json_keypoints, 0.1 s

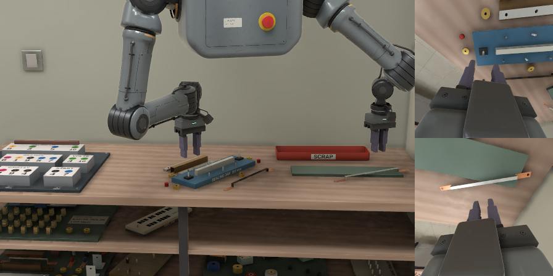R 155 -552 117, 0 0 -100, 8 -100 0, 20. L 272 84 116, 1 1 -100, 35 -94 0, 40. Base. Camera -1661 488 713, 94 -23 -27, -24 -97 -1
{"right": {"points": [155.1, -551.5, 236.8, 153.4, -531.9, 116.8, 156.4, -571.4, 116.8]}, "left": {"points": [271.5, 83.3, 236.2, 282.5, 55.9, 116.1, 261.8, 112.0, 116.3]}, "base": [0.0, 0.0, 0.000]}

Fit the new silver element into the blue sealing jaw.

{"right": {"points": [158.3, -551.3, 235.8, 160.4, -531.7, 115.8, 155.8, -571.1, 115.8]}, "left": {"points": [271.4, 83.3, 235.7, 282.4, 55.9, 115.6, 261.7, 112.0, 115.8]}, "base": [0.2, -0.1, 0.000]}
